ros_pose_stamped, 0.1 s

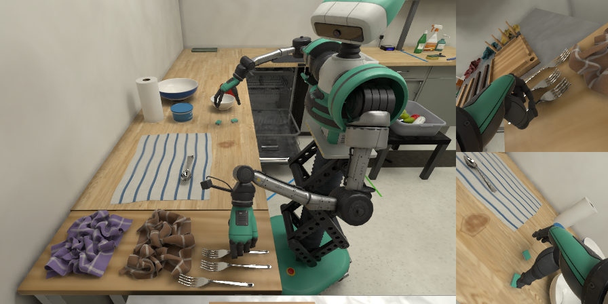R 422 -321 1041, -1 0 -100, 96 27 -1, 96, tips 15 -12 123, 21 106 124, 4 106 125, -13 107 122, -28 104 102. L 392 447 932, 5 2 -100, 2 -100 -2, 0, tips 17 -40 106, 19 -54 107, 7 -44 69, -10 -41 61, -21 -40 56. Base. Camera 397 856 1557, 2 -82 -57, -100 -2 -1
right_pose: {position: {x: 0.4218, y: -0.3215, z: 1.0408}, orientation: {x: -0.604, y: -0.797, z: 0.001, w: 0.002}}
right_gripper: {position: 0.0960}
right_thumb: {thumb_x: 0.0149, thumb_y: -0.0120, thumb_z: 0.1231}
right_index: {index_x: 0.0211, index_y: 0.1056, index_z: 0.1242}
right_middle: {middle_x: 0.0040, middle_y: 0.1063, middle_z: 0.1253}
right_ring: {ring_x: -0.0125, ring_y: 0.1067, ring_z: 0.1216}
right_little: {little_x: -0.0281, little_y: 0.1044, little_z: 0.1022}
left_pose: {position: {x: 0.3921, y: 0.4471, z: 0.9318}, orientation: {x: -1.000, y: -0.009, z: -0.026, w: 0.008}}
left_gripper: {position: 0.0000}
left_thumb: {thumb_x: 0.0174, thumb_y: -0.0399, thumb_z: 0.1058}
left_index: {index_x: 0.0190, index_y: -0.0544, index_z: 0.1073}
left_middle: {middle_x: 0.0066, middle_y: -0.0438, middle_z: 0.0692}
left_ring: {ring_x: -0.0097, ring_y: -0.0410, ring_z: 0.0615}
left_little: {little_x: -0.0214, little_y: -0.0402, little_z: 0.0557}
base: {forward: 0.0000, left: 0.0000, turn_left: 0.000}

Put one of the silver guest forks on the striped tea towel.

right_pose: {position: {x: 0.4219, y: -0.3215, z: 1.0408}, orientation: {x: -0.604, y: -0.797, z: 0.001, w: 0.002}}
left_pose: {position: {x: 0.3924, y: 0.4455, z: 0.9290}, orientation: {x: -0.999, y: -0.019, z: -0.026, w: 0.022}}
left_gripper: {position: 0.0061}
left_thumb: {thumb_x: 0.0174, thumb_y: -0.0315, thumb_z: 0.1058}
left_index: {index_x: 0.0180, index_y: -0.0625, index_z: 0.1074}
left_middle: {middle_x: 0.0066, middle_y: -0.0438, middle_z: 0.0733}
left_ring: {ring_x: -0.0097, ring_y: -0.0415, ring_z: 0.0641}
left_little: {little_x: -0.0213, little_y: -0.0402, little_z: 0.0567}
